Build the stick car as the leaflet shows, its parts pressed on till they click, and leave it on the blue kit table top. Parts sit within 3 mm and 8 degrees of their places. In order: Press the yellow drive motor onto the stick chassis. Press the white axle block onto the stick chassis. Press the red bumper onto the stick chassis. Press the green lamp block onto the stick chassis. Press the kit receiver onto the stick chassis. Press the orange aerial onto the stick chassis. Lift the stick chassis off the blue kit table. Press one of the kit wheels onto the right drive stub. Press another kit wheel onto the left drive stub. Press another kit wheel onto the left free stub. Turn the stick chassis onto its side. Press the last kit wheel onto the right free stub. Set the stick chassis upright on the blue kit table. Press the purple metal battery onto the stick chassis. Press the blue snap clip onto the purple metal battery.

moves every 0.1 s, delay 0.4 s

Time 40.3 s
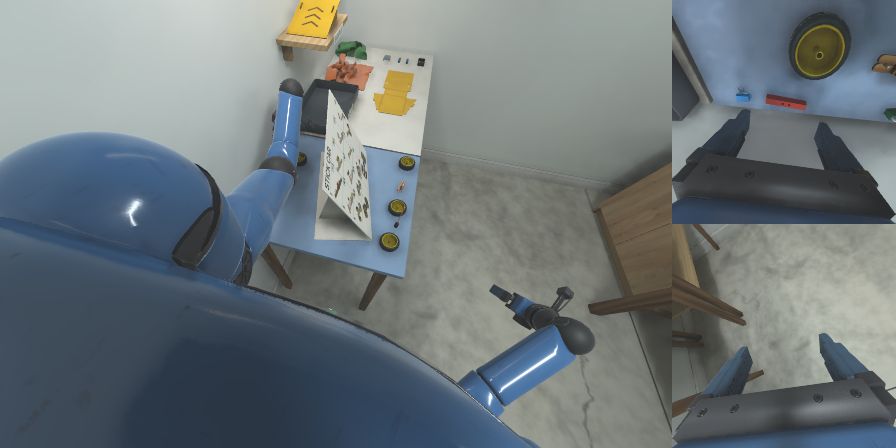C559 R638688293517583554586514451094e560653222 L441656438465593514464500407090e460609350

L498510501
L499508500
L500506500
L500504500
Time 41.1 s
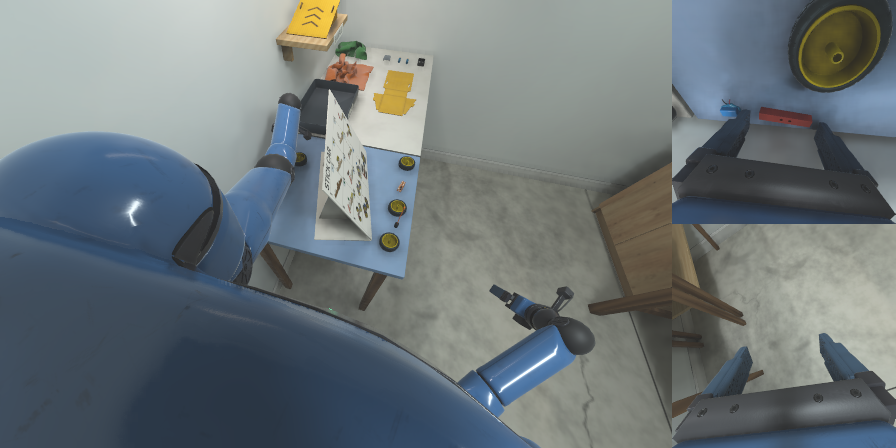C559 R638688293517583553586514451094e560653222 L438667439465593514464500407090e459608351

L500500500500500500460
L500500500500500500460
L500499500500500500460
L500499499500500500490
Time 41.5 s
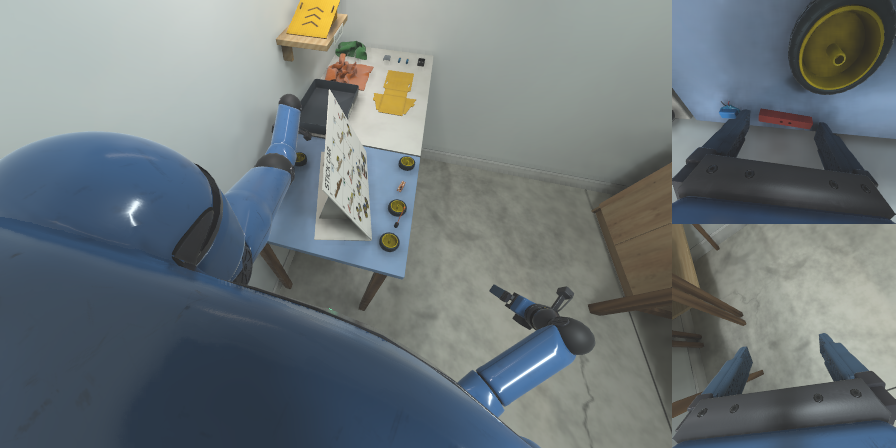C559 R638688293517583553586514451094e560653222 L438668439465593514464500407090e459608351

L500500499500500500490
L500500500500500500490
hold
hold
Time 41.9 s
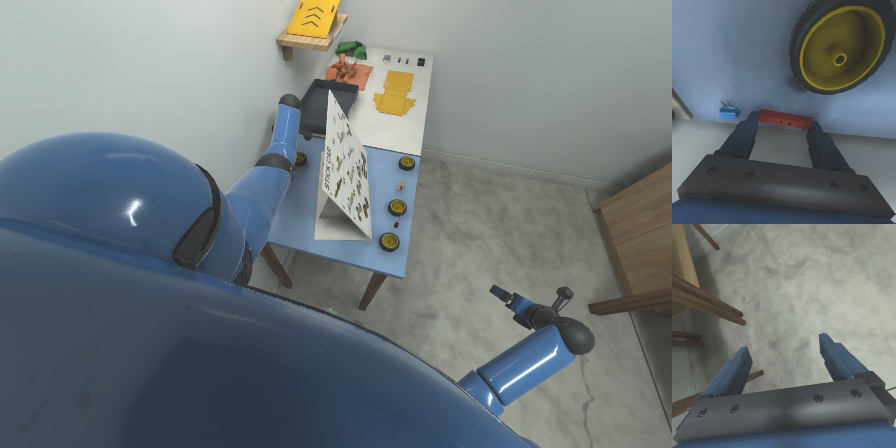C559 R638688293517583553586514451094e560653222 L438667439465593514464500407067e459608351

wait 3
L500490499
L502481498500499498500
L511477494503494490500
L519475488506490481500
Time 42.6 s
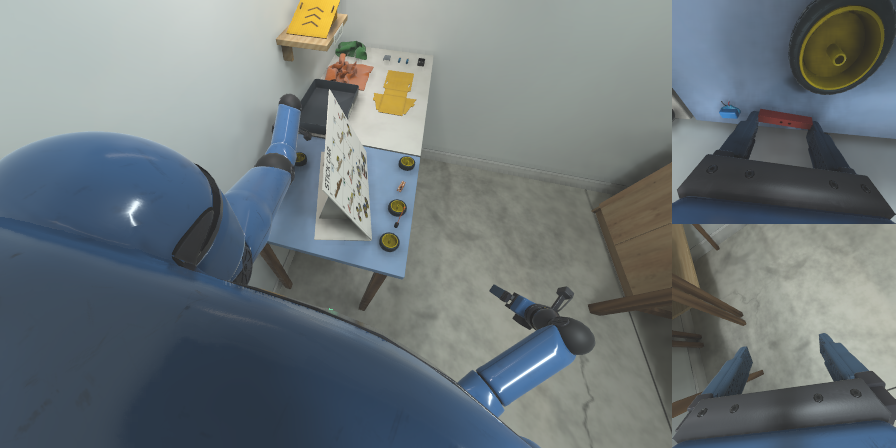C559 R638688293517583553586514451094e560653222 L438668439465593514464500407067e459608351

L526477482508487474500
L530481477509484469500
L531486469506485468500
L532490461502488469500
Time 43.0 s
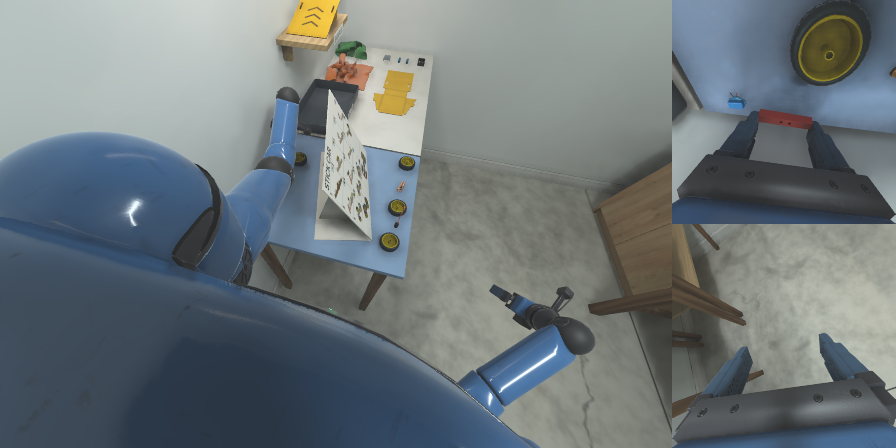C559 R638688292517583553586514451094e560653222 L442659437474595515470507405067e457613347

L532494455499490472500
L530496452497492474500
L530496451496493475500
L529496451496494475500
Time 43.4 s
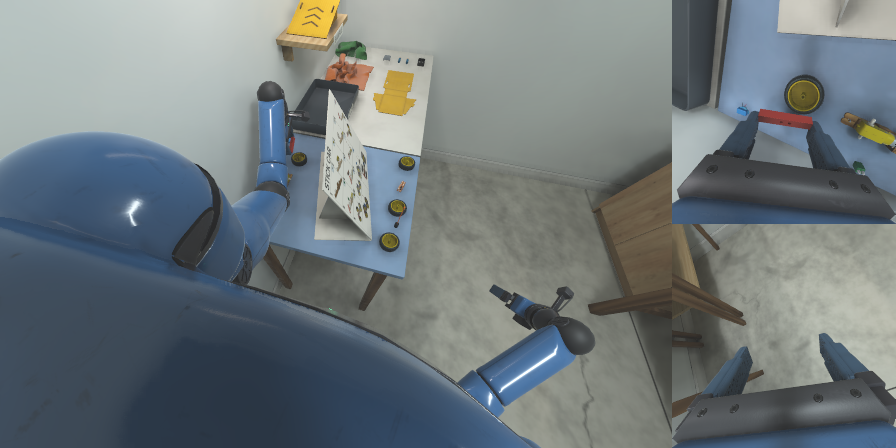C559 R638688293517583553586514451094e560653222 L453652427508597525495525403067e454624339

L529495451496494475500
L528495452496494475500
L525495457497494477500
L521495464497495480500
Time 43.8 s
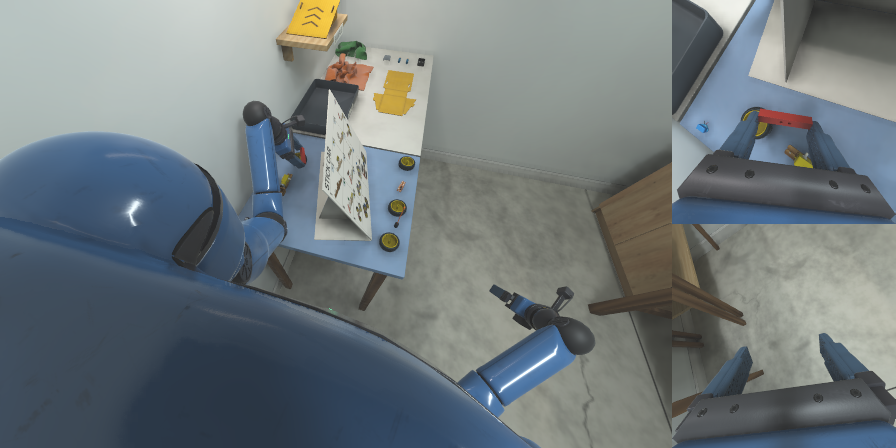C559 R638688293517583553586514451094e560653222 L467650407541587526517521404067e452638323

L515497474498496486500
L510498483498498491500
L506499490499499494500
L503500495500499496500
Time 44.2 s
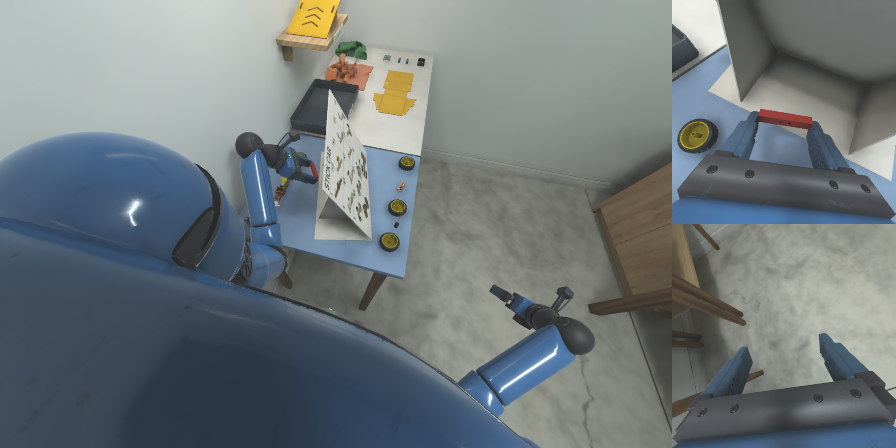C559 R638688293517583554586514451094e560653222 L480647385569566529533506406067e453649299

hold
L501500499
hold
hold
